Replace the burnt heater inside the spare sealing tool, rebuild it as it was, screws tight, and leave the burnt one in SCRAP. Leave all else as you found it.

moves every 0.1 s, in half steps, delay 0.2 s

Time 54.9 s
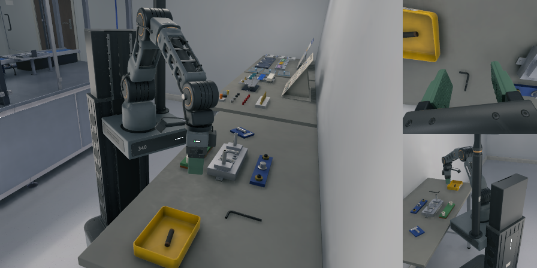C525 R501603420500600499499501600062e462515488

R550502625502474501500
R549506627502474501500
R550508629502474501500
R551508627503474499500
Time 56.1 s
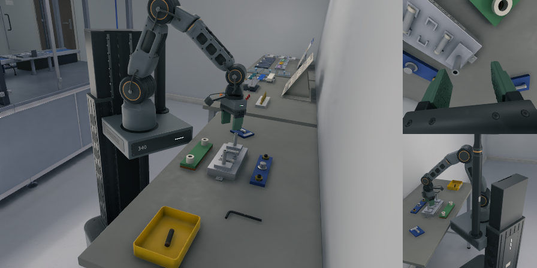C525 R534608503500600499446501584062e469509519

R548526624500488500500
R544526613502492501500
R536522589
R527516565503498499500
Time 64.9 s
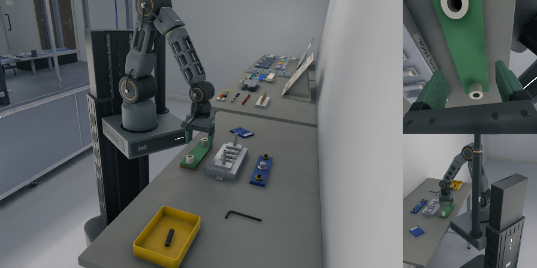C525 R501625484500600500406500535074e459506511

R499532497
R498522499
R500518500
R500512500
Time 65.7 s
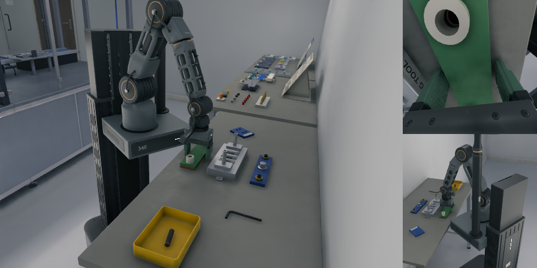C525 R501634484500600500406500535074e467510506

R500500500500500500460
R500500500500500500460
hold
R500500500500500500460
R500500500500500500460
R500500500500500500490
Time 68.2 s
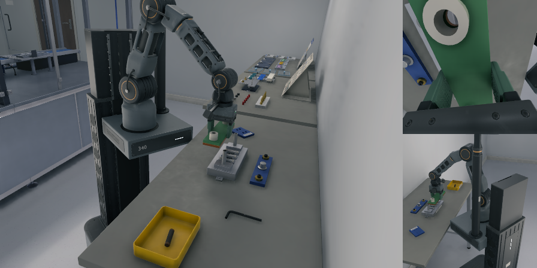C525 R524606475500600500406500535058e465508509

R509516495
R500510500
hold
hold
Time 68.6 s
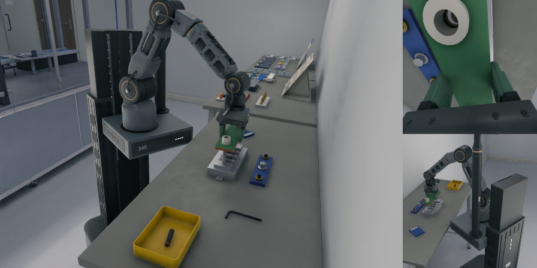C525 R529610473500600500406500535058e470511507

hold
hold
R500496500
R500500500
R500504500
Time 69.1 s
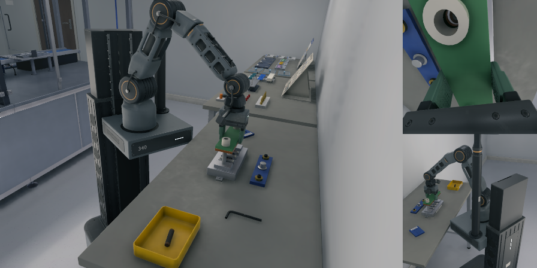C525 R529611473500600500406500535058e470511506

R498504499
R500494500
hold
hold
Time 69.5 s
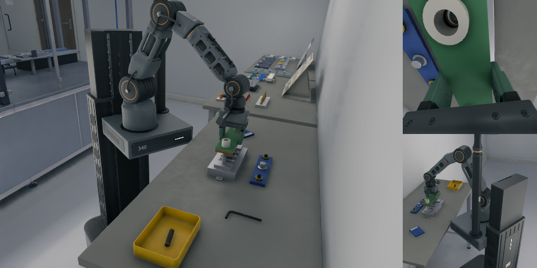C525 R530612473500600500406500535058e470511506

R497494501
hold
hold
hold
R500496500
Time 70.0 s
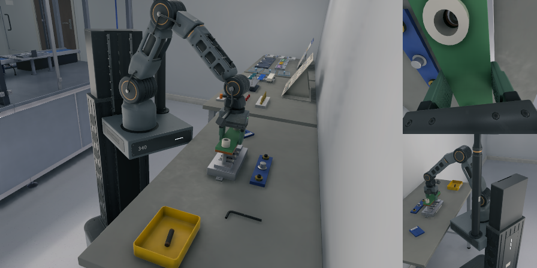C525 R529612473500600500406500535058e470511506

hold
R499496502500498500500
R499494502500500500500
R498492499
hold
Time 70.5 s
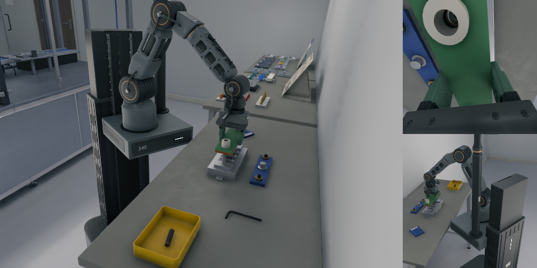C525 R529612473500600500406500534058e470511506

R498492499498498499500
R499494497
R501494498500502500500
hold
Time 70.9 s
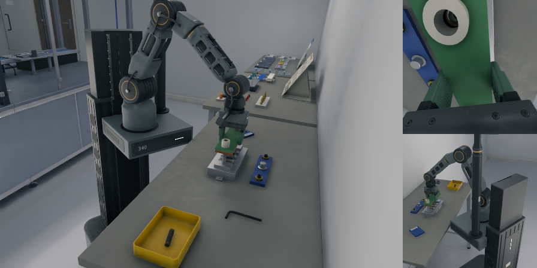C525 R529612473500600500406500534058e470511506

R500494500500500500500
R500496500
R500498500
hold
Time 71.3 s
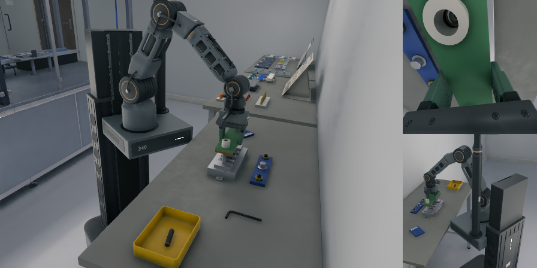C525 R530612473500600500406500535058e471511506

hold
hold
R498502499
R497512501
R499516502
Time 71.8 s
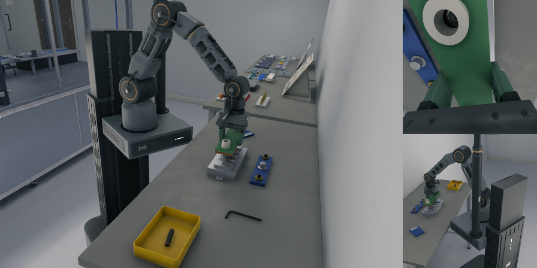C525 R529613473500600500406500535058e471512506

R500514500
R500518500
R498522499
R498518499
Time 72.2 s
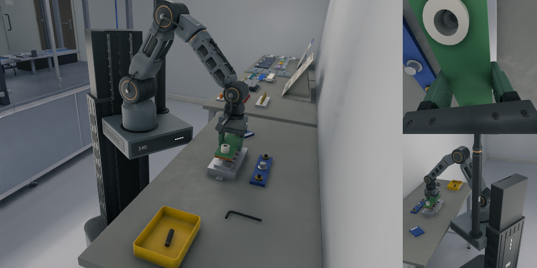C525 R530619473500600500406500535058e474513504

R498514499
R500508500
R500502500
R500500500
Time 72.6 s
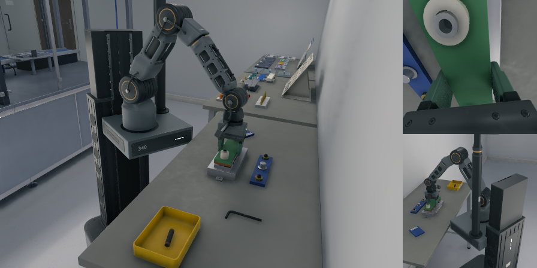C525 R529623473500600500406500535058e476515503

R500504500500500500514
hold
hold
hold
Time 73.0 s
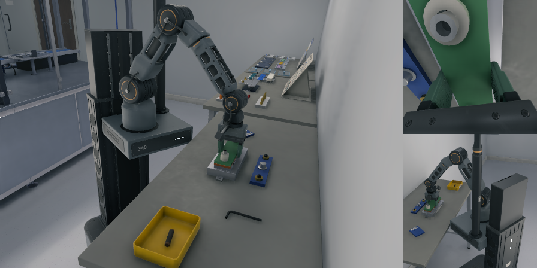C525 R530624473500600500406500535059e477515503

R497502501
hold
hold
hold
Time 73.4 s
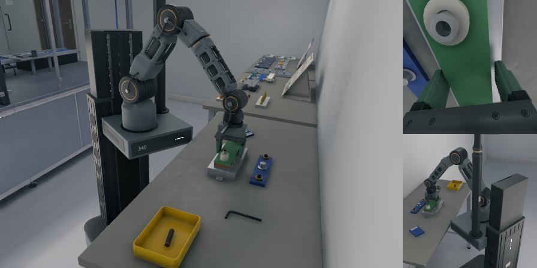C525 R529624473500600500406500535072e477515503

R500482500
R500462500
R500452500
R504452500500500500494
R520462500
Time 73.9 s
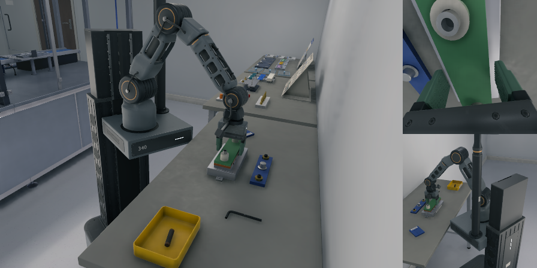C525 R529619473500600500406500535072e473513505

R539478501
R571494500
R598504499
R602510499
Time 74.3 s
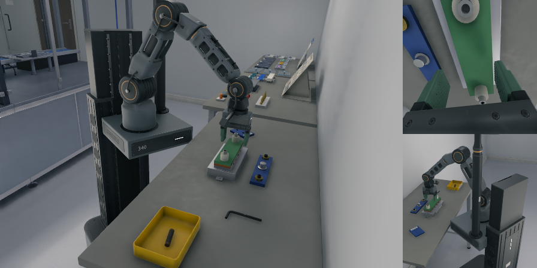C525 R536612473500600500406500535066e477515505

R596512498
R572508501
R548504500
R524500500
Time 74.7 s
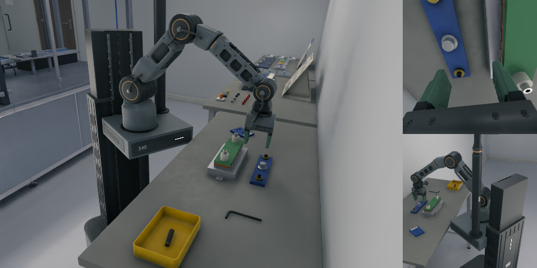C525 R557614472499600500406499535066e490525502

R507500499
hold
hold
R495512487
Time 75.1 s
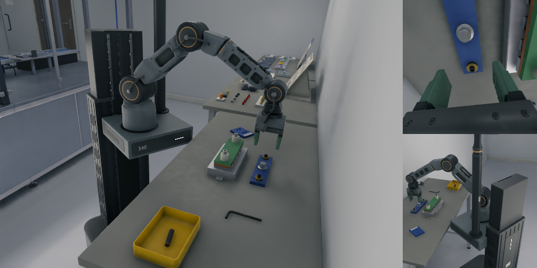C525 R562614472500600500406500535066e492527502

R490524473
R487536461
R485542456
R489548466
